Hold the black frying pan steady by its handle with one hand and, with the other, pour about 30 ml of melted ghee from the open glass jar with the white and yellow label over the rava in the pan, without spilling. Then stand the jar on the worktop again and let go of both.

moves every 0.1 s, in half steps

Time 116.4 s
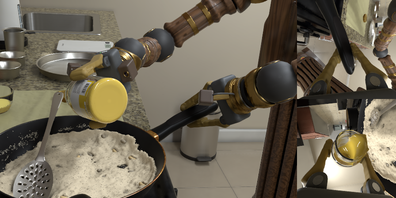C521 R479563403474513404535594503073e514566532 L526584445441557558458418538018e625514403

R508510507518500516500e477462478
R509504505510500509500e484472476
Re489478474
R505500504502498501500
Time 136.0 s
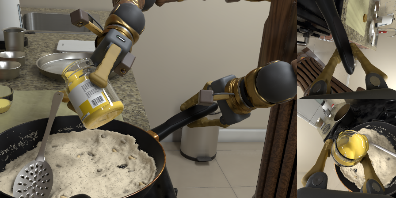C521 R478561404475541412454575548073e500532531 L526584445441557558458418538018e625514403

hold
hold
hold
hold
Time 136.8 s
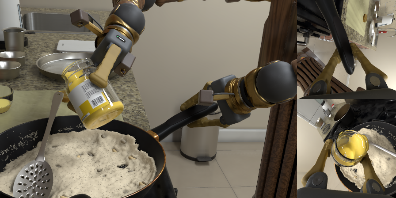C521 R478561404475541412454575548073e500532531 L526584445441557558458418538018e625514403

R504498516501500503500
R499498529505502506500
R489496555513504512500
R482492580519504519500
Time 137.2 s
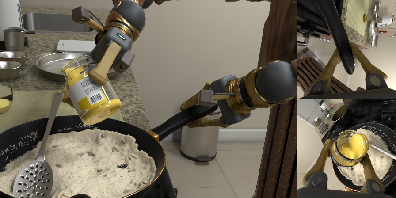C521 R476560409472543414451571552073e500531534 L526584445441557558458418538018e625514403

R472490604526506525500
R467490622532506527500e496470553
R464490629533508529500
R463490633534506532500
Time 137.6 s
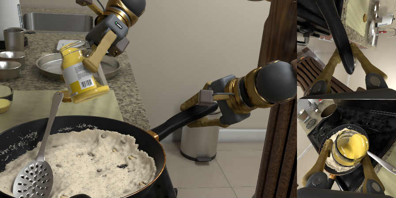C521 R470559428461552424444552564073e499525548 L526584445441557558458418538018e625514403

R463490635534506532500
R463490635534508532500
R463490635533508529500
R464492636531508528500
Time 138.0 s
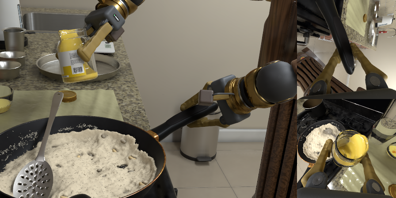C521 R464557450449557436439529574073e501520563 L526584445441557558458418538018e625514403

R464500636530506526500
R467508634526506523500
R468516632523506520500
R471526629517504518500
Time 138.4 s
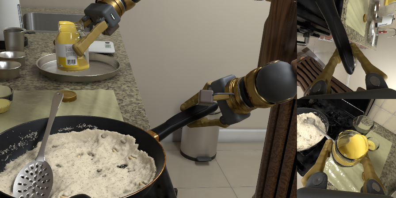C521 R458559472439558446439510579073e507519578 L526584445441557558458418538018e625514403

R474540611514504515500
R480556592512502510500
R487578561508502507500
R495594538
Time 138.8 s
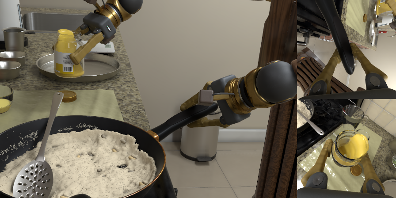C521 R454569486435557450440501580073e513520588 L526584445441557558458418538018e625514403

R500602519
R504600508502500501500
R503584503
R503568503
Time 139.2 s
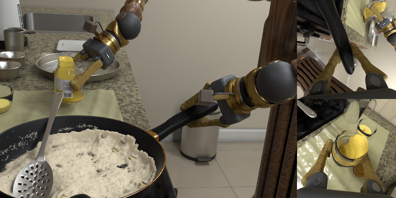C521 R454585487434557451440500580073e511522585 L526584445441557558458418538018e625514403

R503548503
R505534504
R503520503
R503512503
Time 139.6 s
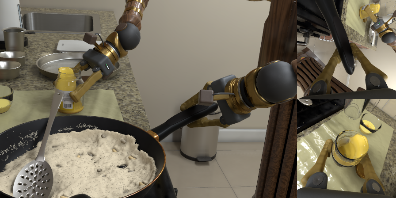C521 R454591487434557451440500580073e509523582 L526584445441557558458418538018e625514403

R503506503
hold
hold
hold
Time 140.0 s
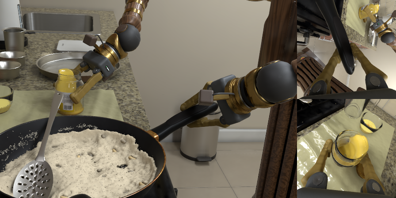C521 R454592487435557451440500580073e509524582 L526584445441557558458418538018e625514403

hold
hold
R503498505
hold
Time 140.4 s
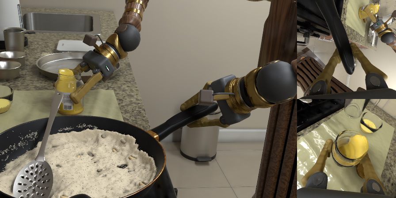C521 R454592487435557451440500580073e509524582 L526584445441557558458418538018e625514403

hold
hold
hold
hold
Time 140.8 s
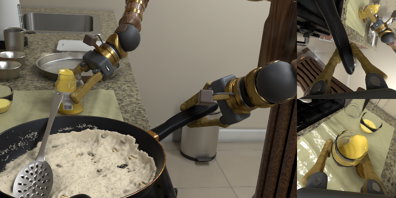C521 R454592487435557451440500580073e509524582 L526584445441557558458418538018e625514403

hold
hold
hold
hold
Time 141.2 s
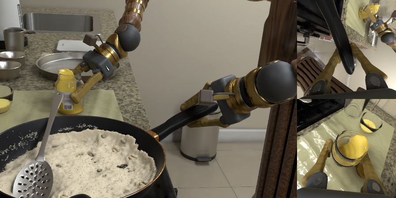C521 R454592487435557451440500580073e509524582 L526584445441557558458418538018e625514403

hold
hold
hold
hold
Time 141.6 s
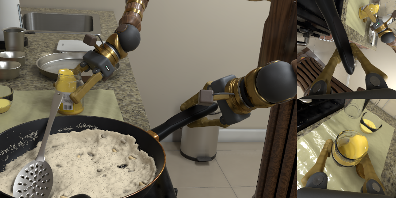C521 R454592487435557451440500580073e509524582 L526584445441557558458418538018e625514403

hold
R503500505
hold
R501502504500500500527 L503500503497500497540
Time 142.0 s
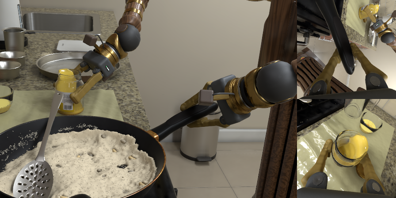C521 R454592487435557451440500580073e509523582 L526584445441557558458418538019e625514403

L503500503497500497540
L503498503499500497540
R503500503 L503498503498500499540
L503496503500500500539
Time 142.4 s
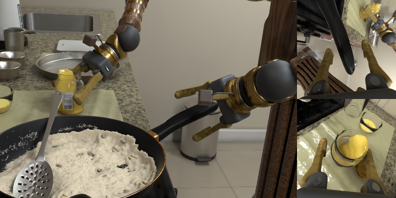C521 R454592487435557451440500580100e509524582 L526584445442558557457419539086e625514404

hold
hold
hold
L504498501
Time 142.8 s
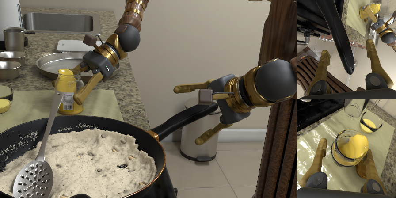C521 R454592487435557451440500580100e509524582 L526584445442558557457419539100e625513404

R506496506 L507496498
R514490510 L512490495
R526480518 L521480488
R537470528 L528470477
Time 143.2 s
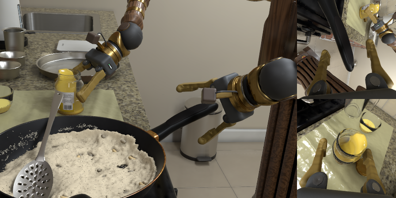C521 R456590489434557451440500580100e510523584 L528582444442558557457419539100e626512403

R547458538 L537460468
R555448544 L543452463
R559436546 L546440460
R562430549 L545432462
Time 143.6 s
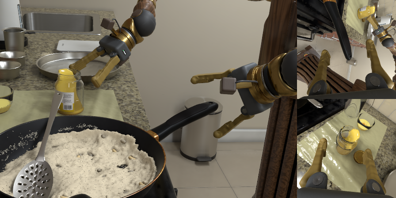C521 R465581495434557451440500580100e517521593 L534574437442558557457418539100e634506399

R559428546 L542428465
R554432542e525478527 L537430469e531480489
R542448534 L528444477
R530466524 L519462487
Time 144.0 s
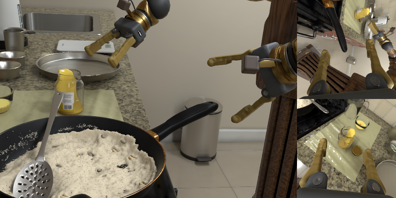C521 R474571502435558451440500580100e526517602 L540563431442558557457418539100e642499396

R515480513 L510480495
R506492508
hold
hold
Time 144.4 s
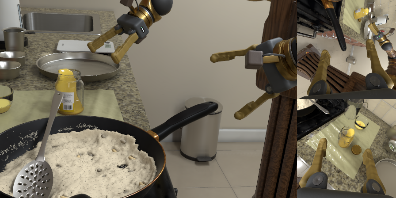C521 R475569502435558451440500580100e528516604 L540562431442558557457419539100e643497396

L503498503
hold
L503498503
hold
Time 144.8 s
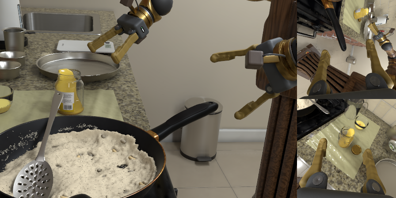C521 R475569502435558451440500580100e528516604 L540562431442558557457418539100e643497396

hold
hold
hold
hold
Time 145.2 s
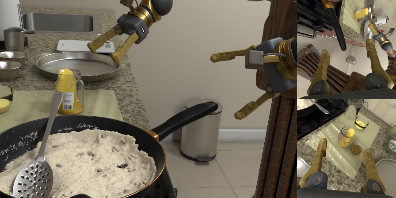C521 R475569502435558451440500580100e528516604 L540562431442558557457418539100e643497396

hold
hold
hold
hold
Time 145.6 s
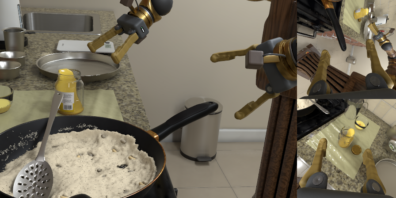C521 R475569502435558451440500580100e528516604 L540562431442558557457418539100e643497396

hold
hold
hold
hold
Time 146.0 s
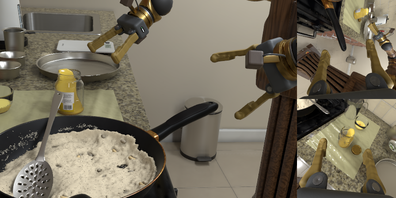C521 R475569502435558451440500580100e528516604 L540562431442558557457418539100e643497396

done
